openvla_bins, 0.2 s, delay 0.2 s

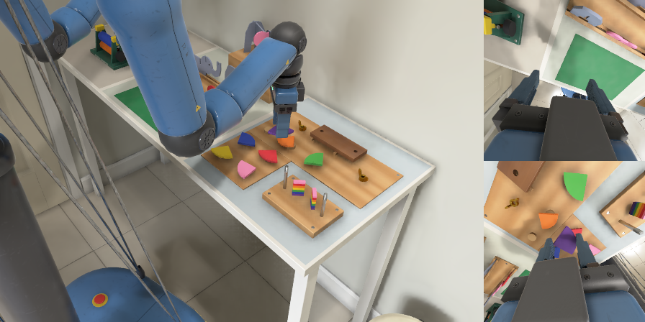R 93 -84 1060, -1 76 66, 8 65 -75, 44. L -318 -344 1279, -1 76 65, 81 39 -44, 94. Base. Camera 709, 1 -76 -65

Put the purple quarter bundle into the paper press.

137 153 94 127 169 163 112 128 128 128 128 128 128 255 128 128 128
